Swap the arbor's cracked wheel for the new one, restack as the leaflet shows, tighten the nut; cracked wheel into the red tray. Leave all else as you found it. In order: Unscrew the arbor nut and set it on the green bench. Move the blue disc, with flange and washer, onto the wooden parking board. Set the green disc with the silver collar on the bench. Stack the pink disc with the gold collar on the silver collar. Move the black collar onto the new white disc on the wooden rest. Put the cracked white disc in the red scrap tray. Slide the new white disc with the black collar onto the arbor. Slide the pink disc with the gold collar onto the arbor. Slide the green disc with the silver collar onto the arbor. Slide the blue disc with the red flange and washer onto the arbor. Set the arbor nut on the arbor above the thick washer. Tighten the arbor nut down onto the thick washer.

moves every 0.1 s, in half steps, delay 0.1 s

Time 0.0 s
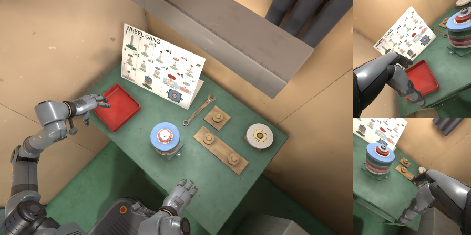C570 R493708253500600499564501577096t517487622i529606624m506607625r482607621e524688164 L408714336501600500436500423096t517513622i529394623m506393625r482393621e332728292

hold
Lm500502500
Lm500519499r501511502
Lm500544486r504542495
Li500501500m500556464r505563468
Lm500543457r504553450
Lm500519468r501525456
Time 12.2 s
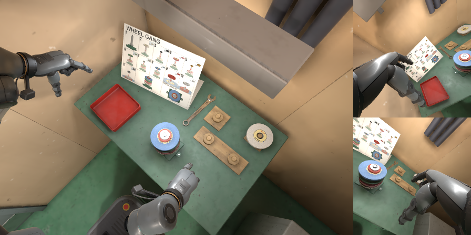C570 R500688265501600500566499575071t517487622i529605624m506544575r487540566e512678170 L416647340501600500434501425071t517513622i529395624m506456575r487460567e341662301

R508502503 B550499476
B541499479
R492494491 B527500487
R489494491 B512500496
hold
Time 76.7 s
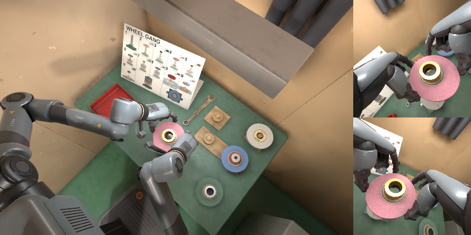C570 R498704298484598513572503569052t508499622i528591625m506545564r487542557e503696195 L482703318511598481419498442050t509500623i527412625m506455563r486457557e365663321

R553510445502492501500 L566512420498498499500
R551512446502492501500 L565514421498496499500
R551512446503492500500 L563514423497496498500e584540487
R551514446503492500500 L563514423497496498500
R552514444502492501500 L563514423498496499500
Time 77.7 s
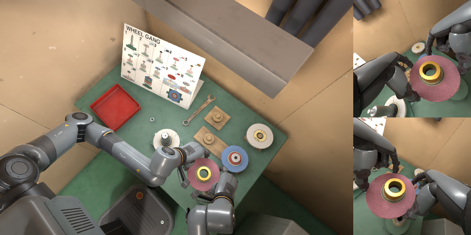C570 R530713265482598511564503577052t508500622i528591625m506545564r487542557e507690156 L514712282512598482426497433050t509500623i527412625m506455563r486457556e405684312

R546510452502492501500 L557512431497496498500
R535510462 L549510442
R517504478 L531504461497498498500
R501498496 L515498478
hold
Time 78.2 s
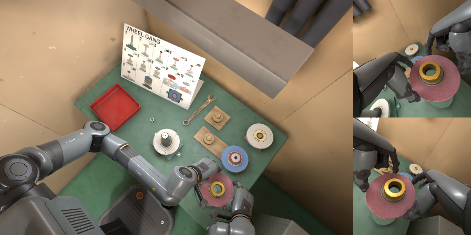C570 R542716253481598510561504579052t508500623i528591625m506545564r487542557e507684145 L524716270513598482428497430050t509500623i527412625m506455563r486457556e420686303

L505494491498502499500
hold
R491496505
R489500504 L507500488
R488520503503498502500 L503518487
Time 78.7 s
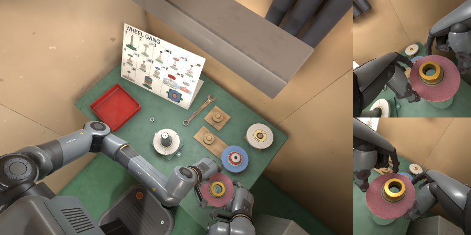C570 R542717253481598510561504579052t508500623i528591625m506545564r487542557e507684145 L524716270513598483428497431050t509500623i527412625m506455563r486457556e421686303

R485544503505498504500 L500540487499502502500
R485560503 L498558486
R486570502505498504500 L501566486500500500500e499510489
R486574502 L502570484500500500500e500508487
R486578502506498502500 L501574486e500510484
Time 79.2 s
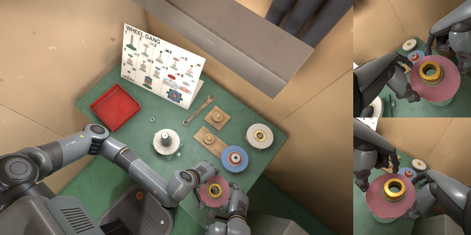C570 R541732252479597511560504580052t508500623i528591625m506545564r487542557e503686144 L523730269511598484428497430050t509500623i527413625m506455563r486457556e419688301

R486580504 L501578488499502502500
R487578507t507514501r500501499 L503578490
R489560507 L505558491
R489538507 L505536491497500498500
R489524507 L505524491
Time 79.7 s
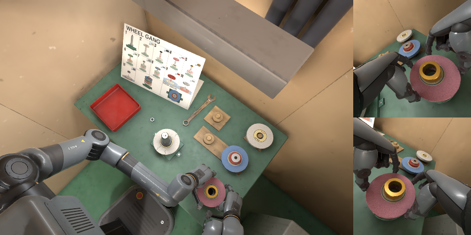C570 R540751252478597512560504580052t509500622i528591625m506545564r486543556e498690146 L523749268509598485428496431050t509500623i527413625m506455563r486457556e418691297

R491520505t505510502i500491501 L503520492m500500501
R500510500t502503500i500497500 L496510499t508491501i500506500m500501503r500501502
R510500490t500499500i500501500 L487500507t507497501i500499500m500502507r500501505
R518500484t500499500 L482500514t506501501i501494500m500500508r500503507
R519500482t499497500i500503500 L482500516t503505500i501491500m500499507r500502507e484496518
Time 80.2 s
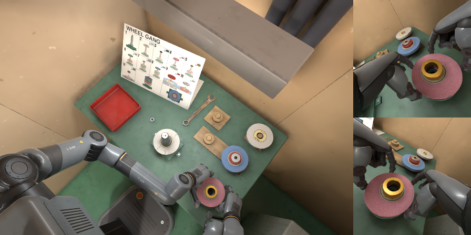C570 R542754250478597513560503580052t510500622i528592625m506545564r486543556e498690147 L521753270511598484428496431045t515497624i527414625m506457568r487458560e416692296

R511500489t503498500i500503500m500499504r500498504 L488500509t501504500i500494500m500500506r500501505
Rt505500501i500502500m500498507r500499505 L495500503r500500503
R500500500t506500501m500498507r500499505
Rt504501501m500500506r500499506
Rt503500500i500499500m500501505r500499505
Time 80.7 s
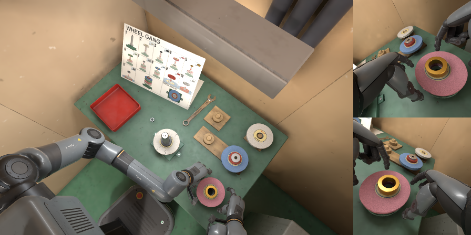C570 R544755248478597513560503580054t514498623i528595625m506543571r487542561e499689145 L519753271510598484428496431054t517502624i528406625m506457575r487460566e413691299

Rr500499504
R500484500t501500500 L500484500t500501500i500499500
R500458500r500500501 L500458500
R500430500 L500434500
R500410500 L500416500e504484521
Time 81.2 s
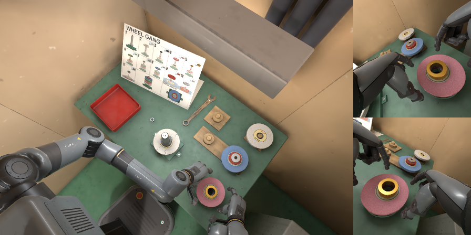C570 R544749248478597513560503580054t516498623i528594625m506544575r487540566e499688144 L519747271511598484428496431055t517503624i528405625m506457575r487460566e413691300

R498402499 L500406497e510482523
R500400500 L500402500e512482520
R500400500 L500402500e516484515
R500400500 L501402498e520482513
R500408500 L501412498
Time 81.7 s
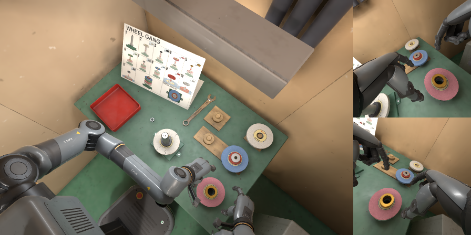C570 R544722248478597513560502580054t516498623i528594625m506544575r487541566e504682140 L519722271511598484428496431055t517503624i528405625m506457575r487460566e415687305

R500424500 L501428498
R500448500 L500452500
R500474500 L500476500
L500490500
R502498501
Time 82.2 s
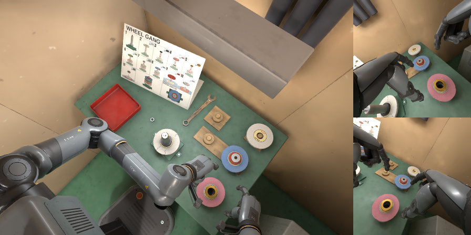C570 R543708248478597513560503580054t516498623i528594625m506544575r487541566e509677139 L519708271511598483428496431055t517503624i528405625m506457575r487460566e419684306

hold
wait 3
B500500501
B499500507
B498500519
L499500502 B497500535
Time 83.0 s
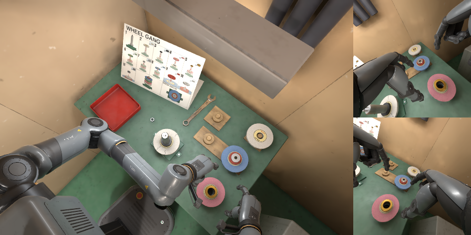C570 R544708249478597513559503580054t516498623i528594625m506544575r487541566e509677139 L519708272510598484428496430055t517503624i528405625m506457575r487460566e419684306

R496498502 B496500549
R496498505 B495500559
L498500503 B494500566
R499500502 B493500572
B493500576
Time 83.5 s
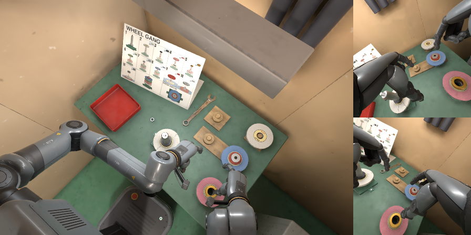C570 R532707270476597509544503590054t516498623i528594625m506544575r487541566e519677155 L504708288513598486442496419055t517503624i528405625m506457575r487460566e400684303

L498498499 B493500577
B493500575
B493500570
B494500563
B495500552
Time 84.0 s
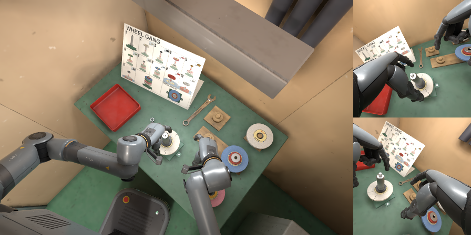C570 R509707296474597502518503598054t516498623i528594625m506544575r487541566e527677182 L477708305517598490466496406055t517503624i528405625m506457575r487460566e372684292

B496500539
L502500497 B497500525
R504500498 B499500512
L504500498
hold
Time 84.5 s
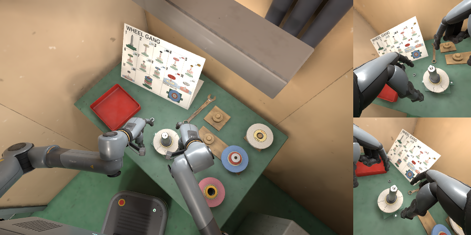C570 R496707305475597499505503600054t516498623i528594625m506544575r487541566e529677195 L462707310518598492479496402055t517503624i528405625m506457575r487460566e360684284

hold
hold
hold
hold
R500506500e500506500 L500506500e500506500
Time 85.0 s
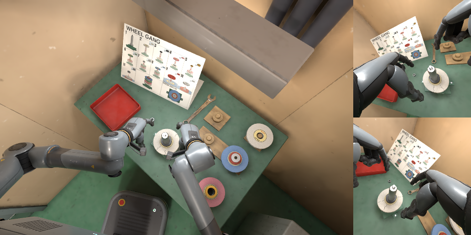C570 R496707305474597499505503600054t516498623i528594625m506544575r487541566e529677195 L463707310518598492479496402055t517503624i528405625m506457575r487460566e361684284

R500520500e500520500 L500520500e500520500
R500536500e500534500 L500536500e500536500
R500548500e498544499 L500548500e498544499
R500552500e497546498 L500552500e498546496
R500546500e498542499 L500546500e498542499
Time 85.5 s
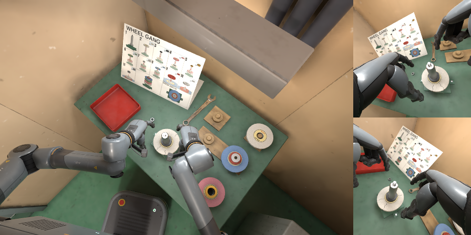C570 R496715305474597499505503600054t516498623i528594625m506544575r487541566e528683195 L463715310518598492478496402055t517503624i528405625m506457575r487460566e361690284

R497542500e500540500 L500542500e498540499
R497538500e502540501 L498538499e500540500
R500540500e500542500 L498540499e500542500
R500540500e500542500 L499540502e500542500
R500538500e502540501 L499538502e502540501
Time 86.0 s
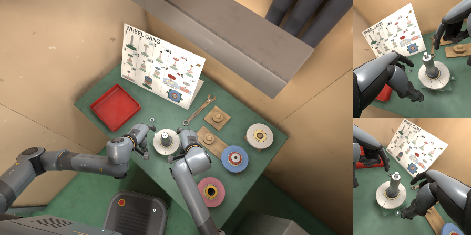C570 R496727305474597499505503600054t516498623i528594625m506544575r487541566e528695195 L463727310518598492479496402055t517503624i528405625m506457575r487460566e361702284

R500526500e503536502 L501526498e503536505
R501512498e502520501 L501512498e505520504
hold
hold
hold
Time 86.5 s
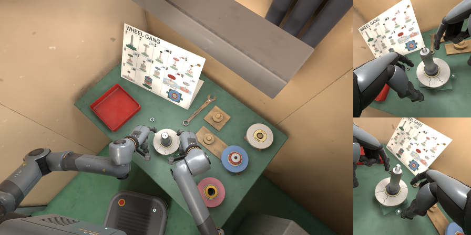C570 R496732305474597499505503600054t516498623i528594625m506544575r487541566e529702195 L463732310518598492479496402055t517503624i528405625m506457575r487460566e361709284

hold
R513486500
R522474502500500503500t501503500i500496500
R509488512497496513500i500496501
R487510526495494522500t500508501i499492501m500500498r500500498
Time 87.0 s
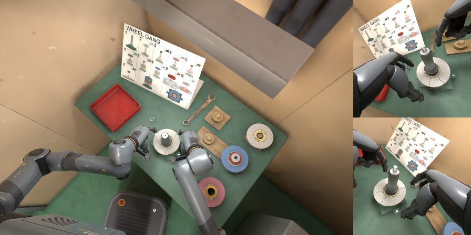C570 R499730305474596499505503600053t517499623i528593625m506544575r487541566e529701195 L463733310518598492479496402055t517503624i528405625m506457575r487460566e361709284

R468530534496492528500t500501500i500498500m500499500r500500501
R459542536498492529500t500504501i500496500m500500499r500500499
R461540530499494524500t500499500i500503500m500500501r500500501
R467532522498496519500
R480520512499498512500
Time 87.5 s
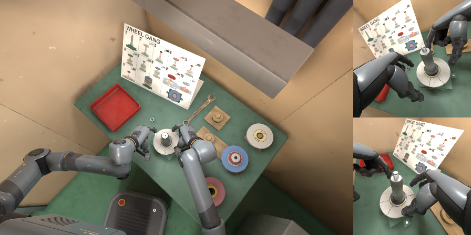C570 R490737313452588493497506600045t517504624i527587625m506544574r487541566e526706204 L463733310518598492479496402055t517503624i528405625m506457575r487460566e361709284

Ri500501499
hold
R500500500500500500500
hold
hold
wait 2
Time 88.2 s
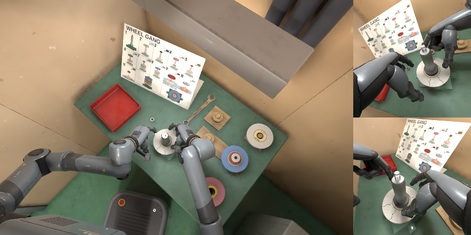C570 R488739315448585492496507600047t517503624i528590625m506544575r487541566e525707206 L463733310518598492479496402055t517503624i528405625m506457575r487460566e361709284

R488514496t500502499i499494500
R475530493
R471536492t500503500
R474532495t500501500i500498500
R484520498t500506500i500494500m500500499r500500499
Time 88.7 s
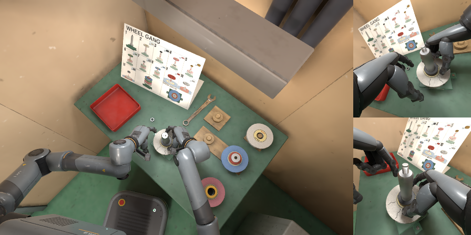C570 R483745314448585492496507600042t517505623i527584625m506544575r487541566e523709205 L463733310518598492479496402055t517503624i528405625m506457575r487460566e361709284

Rt500501500i500500501m500500501r500500501
Rt500502500i500498500m500500501r500499500
Rt500502500i500497500m500500501r500500501
Rt499507500i499491500
Rt499511500i499489500
Rt499511500i499495500
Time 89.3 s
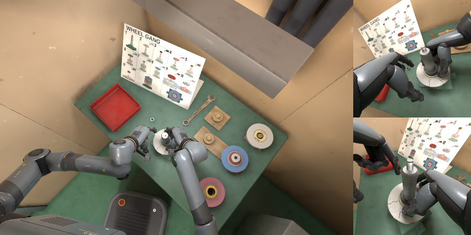C570 R482747313448585492496507600037t517508623i526579625m506544575r487540567e522710204 L463733310518598492479496402055t517503624i528405625m506457575r487460566e361709284

Rt499510500i500501500
Rt500502500i500493499m500500499r500500499
Rt500512499i498483496m500500497r500500497
R500502500t501521496i498473492
Rt501525495i498472491m500500497r500500497
Rt502527495i498472492m500500497r500500497
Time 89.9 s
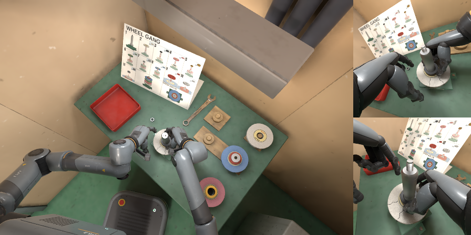C570 R482746314448585492496507600029t517513624i526574625m506544573r487540564e522710205 L463733310518598492479496402055t517503624i528405625m506457575r487460566e361709284

Rt502526495m500500497r500500497
Rm500500497r500500497
Ri498472491m500500497r500500497
R501498498
R501472498m500500497r500501497
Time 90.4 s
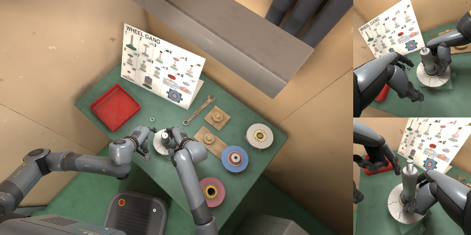C570 R482746314448585492496507600029t517514623i526574625m506544568r487541560e522710204 L463733310518598492479496402055t517503624i528405625m506457575r487460566e361709284

R500440497
R501410498m500500497
R501394498t505525495r500501499
R501390498
R504392498
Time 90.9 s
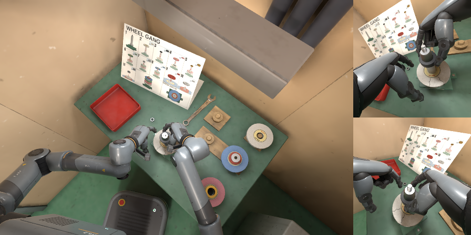C570 R481727314448585492496507600028t515514623i526574625m506544564r487542557e526707206 L463733310518598492479496402055t517503624i528405625m506457575r487460566e361709284

R527412498500504500500
R553440501500512500500
R577480502499518502500
R594514503499520502500
R599532504500522500500t506526495m500501499
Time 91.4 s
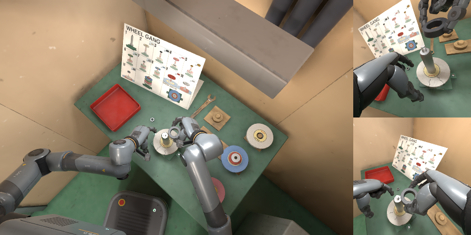C570 R494712314447585497506507600028t515514623i526573625m506544564r486542557e531701207 L463733310518598492478496402055t517503624i528405625m506457575r487460566e361709284

R599534504500522500500
R599534504500522500500
R600532502501524498500
R600534502501524498500
R599534504500524500500
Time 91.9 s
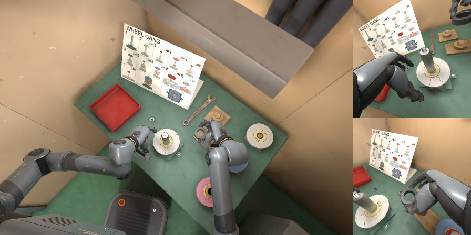C570 R522722315448585509527507596029t515514623i526573625m506545563r486542557e530701201 L463733310518598492479496402055t517503624i528405625m506457575r487460566e361709284

R599534504500524500500
R597532503500524500500
R598532501500524500500t507526495
R600532502500522497500
R599532504500522497500
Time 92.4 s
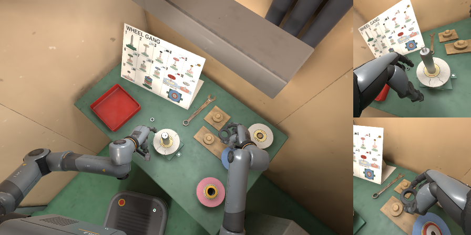C570 R549731317450585520547507588029t516514623i526573625m506545563r486542557e530701201 L463733310518598492479496402055t517503624i528405625m506457575r487460566e361709284

R597534503500524500500
R596534504500524500500
R596532504501524498500
R596532504500524497500
R596532504500524497500
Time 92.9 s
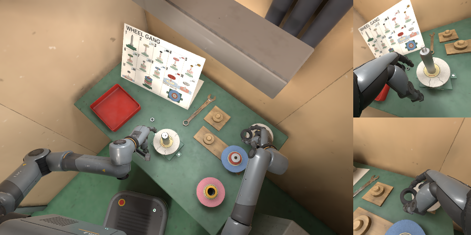C570 R576740318456585530565507576029t518513624i526573625m506545563r486542557e531701209 L463733310518598492479496402055t517503624i528405625m506457575r487460566e361709284

R585528506501520498500
R568522505500516500500
R540512501498512499500
R516502500
L498498499
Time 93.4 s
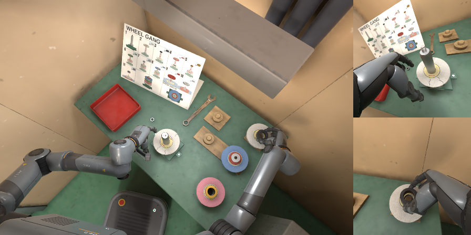C570 R594747319461585535575508565029t518513624i526573625m506545563r486542557e532697221 L463733310518598492479496402055t517503624i528405625m506457575r487460566e361709284

hold
hold
hold
hold
R499500504
